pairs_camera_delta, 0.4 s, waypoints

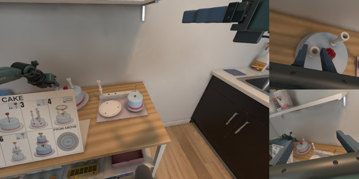R 157 -169 241, -65 -39 65, 76 -36 55, 110. L -515 -28 654, -11 28 95, 98 -11 15, 34. Base. Camera 528, 0 -80 -59

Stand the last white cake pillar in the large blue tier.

R: position x=+0 y=+0 z=+0 | L: position x=+25 y=-16 z=-25 rotation rx=+0.1 ry=+0.3 rz=+0.3 grip=+3 | base forward=+0 left=+0 turn_left=+0.0
